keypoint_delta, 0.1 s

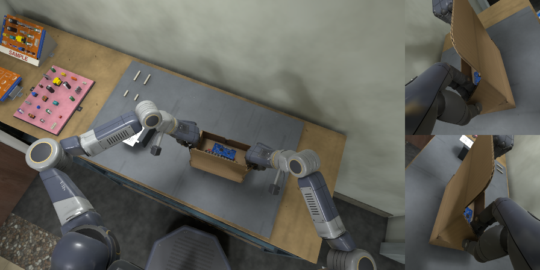R 182 905 253, -1 100 0, -82 0 57, 0, tips 17 34 124, 24 50 126, 6 46 123, -10 43 56, -22 42 51. L -47 902 331, 0 100 0, -100 0 5, 0, tips 16 -37 124, 24 -53 125, 5 -49 123, -10 -43 56, -22 -41 51. Base. Camera 1949, 0 93 38, 100 0 0

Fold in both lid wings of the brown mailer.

R497502504501499503498499497t498513496i497491497m500497498r500499500l500500500 L507504499500499503499499497t500489496i498508497m501500500r500500499l500500500 B500500500
